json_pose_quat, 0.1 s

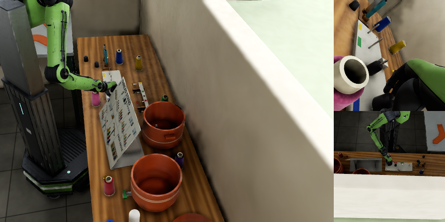R 267 -311 61, 30 -27 -92, 92 34 20, 28, tips 14 25 124, 24 68 125, 5 68 126, -10 43 55. Camera -775 -1329 1316, 62 37 -69, 58 -81 9
{"arm": {"position": [0.267, -0.311, 0.061], "rotation": [0.203, 0.575, 0.793, -0.020], "gripper": 0.028, "thumb": [0.014, 0.025, 0.124], "index": [0.024, 0.068, 0.125], "middle": [0.005, 0.068, 0.126], "ring": [-0.010, 0.043, 0.055]}}

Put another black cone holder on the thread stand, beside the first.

{"arm": {"position": [0.272, -0.317, 0.094], "rotation": [0.198, 0.570, 0.798, -0.010], "gripper": 0.044, "thumb": [0.015, 0.017, 0.124], "index": [0.024, 0.077, 0.125], "middle": [0.005, 0.076, 0.126], "ring": [-0.010, 0.041, 0.061]}}
